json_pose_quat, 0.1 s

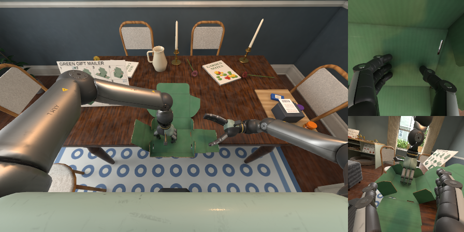R 457 -183 897, -6 100 -3, 96 7 28, 126, tips 0 -75 145, 23 74 147, 0 74 147, -23 75 147. L 467 48 782, 0 3 -100, 3 100 3, 61, tips 0 39 145, 23 -38 147, 0 -40 147, -23 -38 147. Base. Head 0 55. Camera 124 -1 1498, 57 0 -82, 0 -100 0
{"right": {"position": [0.457, -0.183, 0.897], "rotation": [0.435, -0.415, -0.588, -0.542], "gripper": 0.126, "thumb": [0.000, -0.075, 0.145], "index": [0.023, 0.074, 0.147], "middle": [0.000, 0.074, 0.147], "ring": [-0.023, 0.075, 0.147]}, "left": {"position": [0.467, 0.048, 0.782], "rotation": [0.001, 0.014, 1.000, 0.016], "gripper": 0.061, "thumb": [0.000, 0.039, 0.145], "index": [0.023, -0.038, 0.147], "middle": [0.000, -0.040, 0.147], "ring": [-0.023, -0.038, 0.147]}, "base": [0.000, 0.000, 0.000], "head": [0.001, 0.960]}

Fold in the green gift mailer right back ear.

{"right": {"position": [0.459, -0.181, 0.897], "rotation": [0.451, -0.434, -0.566, -0.537], "thumb": [0.000, -0.075, 0.146], "ring": [-0.023, 0.074, 0.147]}, "left": {"position": [0.467, 0.049, 0.772], "rotation": [-0.002, 0.013, 0.999, 0.031], "gripper": 0.065, "thumb": [0.000, 0.040, 0.145], "index": [0.023, -0.035, 0.147], "middle": [0.000, -0.043, 0.147], "ring": [-0.023, -0.048, 0.147]}, "head": [0.002, 0.959]}
